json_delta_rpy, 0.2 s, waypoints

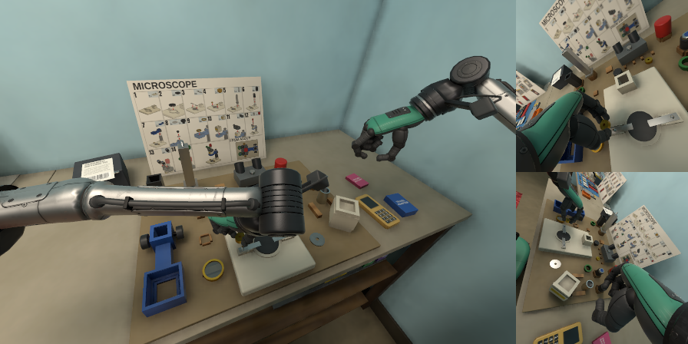R 503 -404 182, 0 0 -100, 46 89 0, 10, tips 18 30 106, 18 65 108, 6 44 74, -10 40 66, -21 39 59. L 425 -64 84, 0 1 -100, -92 -40 0, 14, tips 15 -31 124, 24 -59 125, 7 -60 126, -10 -43 56, -22 -42 51. Base. Head -14 26. Camera 183 -24 440, 76 -22 -61, -24 -97 5

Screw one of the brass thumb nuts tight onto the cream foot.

{"right": {"position": {"x": 0.2, "y": 0.6, "z": 0.1}, "thumb": {"thumb_x": 0.0, "thumb_y": 0.4, "thumb_z": 0.5}, "index": {"index_x": 0.2, "index_y": -1.0, "index_z": -0.2}, "middle": {"middle_x": 0.0, "middle_y": -0.1, "middle_z": -0.6}, "ring": {"ring_x": 0.0, "ring_y": 0.1, "ring_z": -0.1}, "little": {"little_x": 0.6, "little_y": 0.2, "little_z": -0.7}}, "left": {"position": {"x": -6.3, "y": -3.6, "z": -11.4}, "rotation": {"roll": 0.2, "pitch": 0.5, "yaw": 3.0}, "grip": 0.00, "thumb": {"thumb_x": 1.1, "thumb_y": -12.3, "thumb_z": -3.4}, "index": {"index_x": -1.1, "index_y": 5.5, "index_z": -1.8}, "middle": {"middle_x": -0.6, "middle_y": 6.3, "middle_z": -2.3}, "ring": {"ring_x": 0.2, "ring_y": 0.3, "ring_z": 0.1}, "little": {"little_x": 0.7, "little_y": 0.9, "little_z": 0.7}}, "base": {"forward": -0.1, "left": 0.0, "turn_left": 0.0}, "head": {"pan": 0.1, "tilt": 0.0}}
